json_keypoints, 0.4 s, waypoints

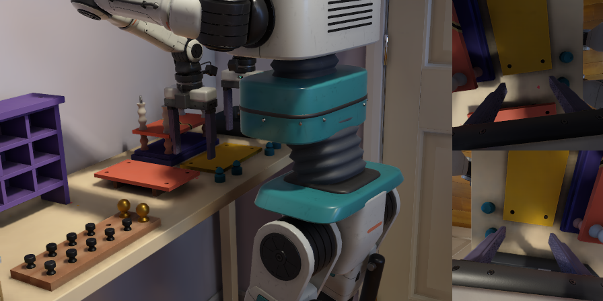R 419 -252 57, 0 2 -100, 98 18 0, 94. L 373 8 59, 1 -2 -100, -98 -18 0, 94. Base. Camera -673 1049 510, 64 -71 -29, -75 -66 -4
{"right": {"points": [418.5, -254.2, 176.5, 362.3, -261.7, 56.3, 474.9, -241.6, 56.8]}, "left": {"points": [372.1, 10.5, 179.2, 316.9, -2.2, 59.1, 428.7, 17.7, 59.4]}, "base": [0.0, 0.0, 0.000]}

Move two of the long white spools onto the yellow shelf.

{"right": {"points": [436.2, -243.3, 287.8, 400.4, -248.2, 167.9, 470.9, -235.7, 167.7]}, "left": {"points": [405.9, 7.0, 307.6, 370.1, -0.4, 187.5, 442.6, 12.4, 187.7]}, "base": [0.1, 0.0, 0.000]}
